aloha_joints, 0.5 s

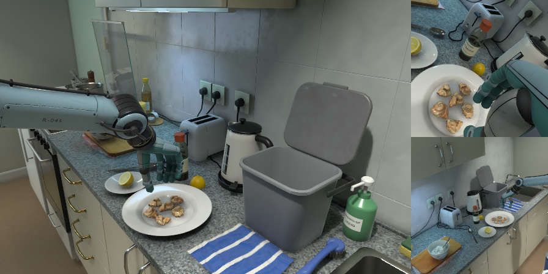R joints -39 -12 15 103 24 42 -39, 622 388 152, 0 0 -100, 42 91 0, 41, tips 18 26 148, 25 85 149, 5 85 149, -15 85 145, -33 88 130. Camera 751 -386 599, 1 93 -38, 100 -1 0
[-0.674, -0.216, 0.269, 1.798, 0.412, 0.738, -0.689, 0.35, 0.018, 0.026, 0.148, 0.025, 0.085, 0.149, 0.005, 0.085, 0.149, -0.015, 0.085, 0.145, -0.033, 0.088, 0.130]

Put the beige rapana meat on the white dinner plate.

[-0.674, -0.219, 0.261, 1.793, 0.405, 0.753, -0.679, 0.36, 0.018, 0.026, 0.148, 0.025, 0.085, 0.149, 0.005, 0.085, 0.149, -0.014, 0.085, 0.145, -0.032, 0.087, 0.130]
